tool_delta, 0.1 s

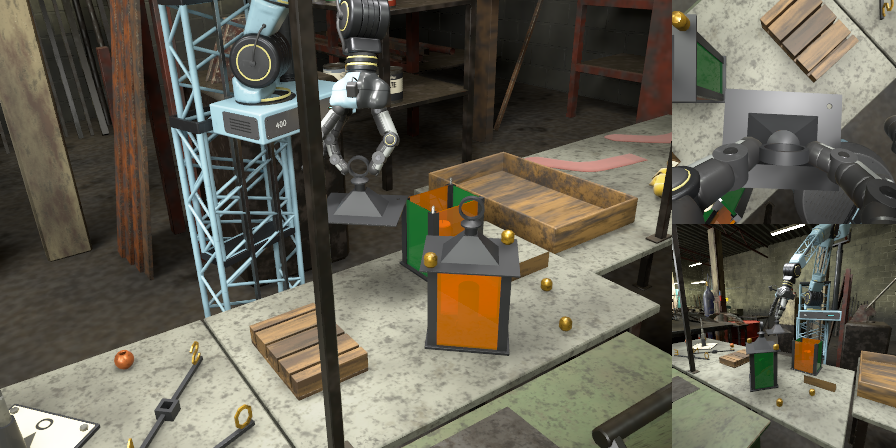R 20 413 1152, -8 95 -29, -96 0 27, 36, tips 0 -31 176, 30 96 176, 0 28 178, -30 95 176. Base. Camera 1486, -3 42 90, 100 6 0

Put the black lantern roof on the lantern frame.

R488481473506500483485t500524492i500498501m500464485r500499501 B500500500
